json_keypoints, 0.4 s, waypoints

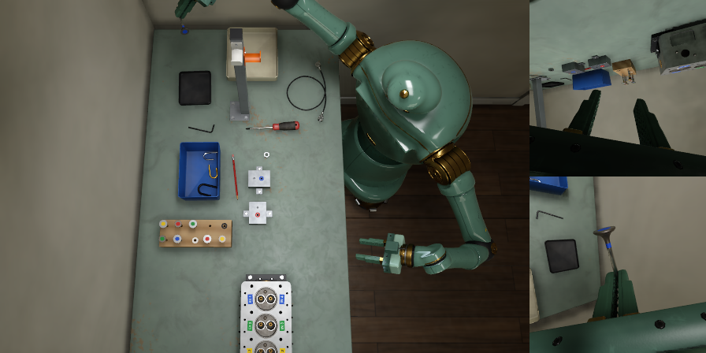R 603 -522 468, 61 -14 -78, 73 -27 63, 4. L 505 304 180, 65 -62 -45, 76 55 35, 45. Base. Camera 801 202 1447, -13 -20 -97, -83 55 0
{"right": {"points": [529.5, -504.7, 560.9, 594.4, -518.4, 460.2, 611.9, -524.8, 475.2]}, "left": {"points": [427.2, 377.9, 233.9, 529.8, 321.8, 191.6, 480.3, 286.2, 168.8]}, "base": [0.0, 0.0, 0.000]}

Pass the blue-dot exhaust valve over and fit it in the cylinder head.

{"right": {"points": [527.5, -392.6, 646.1, 601.3, -410.7, 552.6, 615.2, -414.4, 566.5]}, "left": {"points": [444.7, 351.9, 236.3, 543.1, 283.9, 202.4, 493.5, 260.6, 167.5]}}
